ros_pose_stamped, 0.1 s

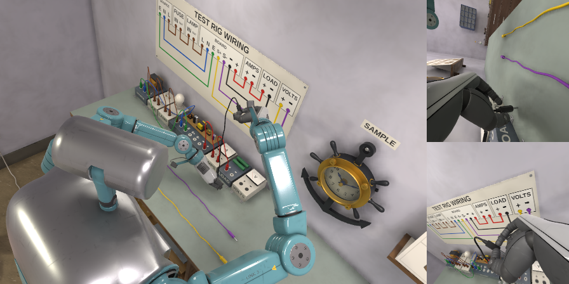R 549 70 452, -7 87 -49, 99 0 -14, 1, tips 18 35 106, 19 57 108, 7 44 64. L 557 92 44, 54 -24 -80, 18 97 -17, 11, tips 15 -29 124, 15 -65 125, 6 -44 74. Base. Camera -79 -393 1136, 52 44 -73, 75 -65 13
right_pose: {position: {x: 0.5494, y: 0.0704, z: 0.4523}, orientation: {x: -0.633, y: -0.587, z: -0.311, w: 0.397}}
right_gripper: {position: 0.0007}
right_thumb: {thumb_x: 0.0176, thumb_y: 0.0348, thumb_z: 0.1056}
right_index: {index_x: 0.0191, index_y: 0.0566, index_z: 0.1082}
right_middle: {middle_x: 0.0066, middle_y: 0.0444, middle_z: 0.0645}
left_pose: {position: {x: 0.5572, y: 0.0919, z: 0.0437}, orientation: {x: 0.063, y: 0.948, z: -0.107, w: 0.293}}
left_gripper: {position: 0.0109}
left_thumb: {thumb_x: 0.0149, thumb_y: -0.0285, thumb_z: 0.1242}
left_index: {index_x: 0.0152, index_y: -0.0651, index_z: 0.1251}
left_middle: {middle_x: 0.0062, middle_y: -0.0438, middle_z: 0.0741}
base: {forward: 0.0000, left: 0.0000, turn_left: 0.000}

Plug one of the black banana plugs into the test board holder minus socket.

right_pose: {position: {x: 0.5496, y: 0.0701, z: 0.4524}, orientation: {x: -0.633, y: -0.587, z: -0.311, w: 0.397}}
right_gripper: {position: 0.0001}
right_thumb: {thumb_x: 0.0172, thumb_y: 0.0374, thumb_z: 0.1039}
right_index: {index_x: 0.0195, index_y: 0.0535, index_z: 0.1063}
left_pose: {position: {x: 0.5581, y: 0.0924, z: 0.0440}, orientation: {x: 0.084, y: 0.951, z: -0.094, w: 0.281}}
left_gripper: {position: 0.0043}
left_thumb: {thumb_x: 0.0149, thumb_y: -0.0327, thumb_z: 0.1241}
left_index: {index_x: 0.0152, index_y: -0.0617, index_z: 0.1251}
left_middle: {middle_x: 0.0061, middle_y: -0.0438, middle_z: 0.0740}
